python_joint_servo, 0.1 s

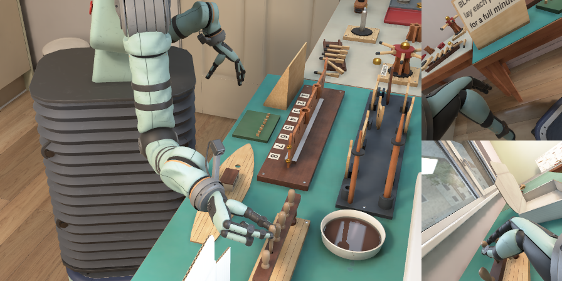R joints 14 4 83 114 44 -48 70, 267 -702 126, 92 -35 -18, -36 -93 -3, 0, tips 12 30 105, 14 49 106, 6 37 59. L joints -7 12 -21 142 43 -115 61, 292 143 -20, -23 -14 -96, -97 9 22, 81, tips 13 10 103, 18 -89 104, 3 -90 105. Torso joints 176. Base. Camera 116 -1398 764, 7 84 -54, 100 -9 -1
right.servo_j([0.236, 0.062, 1.448, 1.992, 0.765, -0.842, 1.218])
right.gripper.move(0.000)
right.move_thumb(0.012, 0.030, 0.105)
right.move_index(0.014, 0.049, 0.106)
right.move_middle(0.006, 0.037, 0.059)
left.servo_j([-0.126, 0.204, -0.360, 2.477, 0.743, -2.016, 1.057])
left.gripper.move(0.081)
left.move_thumb(0.013, 0.010, 0.103)
left.move_index(0.018, -0.089, 0.104)
left.move_middle(0.003, -0.090, 0.105)
torso.move(0.176)
base.move(0.000, 0.000, 0.000)

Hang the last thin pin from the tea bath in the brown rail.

right.servo_j([0.219, 0.047, 1.434, 1.951, 0.777, -0.774, 1.170])
right.move_thumb(0.013, 0.036, 0.103)
right.move_index(0.014, 0.042, 0.104)
left.servo_j([-0.126, 0.204, -0.360, 2.477, 0.743, -2.015, 1.056])
